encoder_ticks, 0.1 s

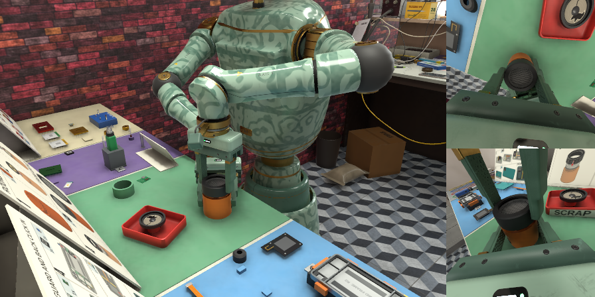R joints 79 -14 -109 74 -1 -50 -68, 498 287 31, 62 73 -27, 76 -65 -1, 63. L joints 110 56 -104 106 122 -98 95, 499 288 79, 1 0 -100, 28 -96 0, 63. Torso joints 249. Base. Camera 902 844 478, -55 -72 -42, -78 62 -3
2948,1888,813,2890,2038,1481,1279,63,3299,2686,864,3255,3438,933,3133,63,249,0,0,2048

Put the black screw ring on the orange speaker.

2948,1888,812,2889,2039,1482,1278,53,3261,2686,911,3256,3433,899,2835,53,249,0,0,2048
